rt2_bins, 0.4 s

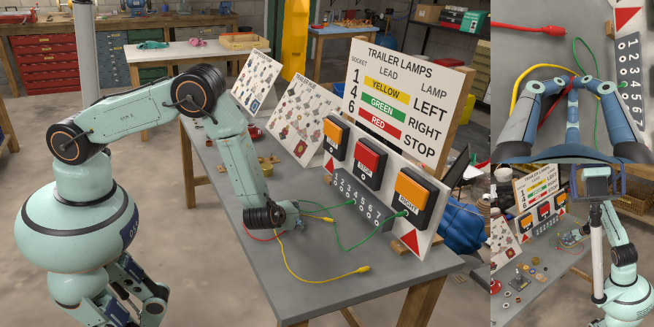R 573 57 837, 46 69 -56, 88 -24 42, 8, tips 0 -12 147, 8 5 145, -12 9 147. Base. Camera 430 -835 1545, -2 87 -50, 100 2 1

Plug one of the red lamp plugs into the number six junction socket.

0 128 128 130 128 128 128 255 128 128 128 128 128 128 128 128 128 128 128 128
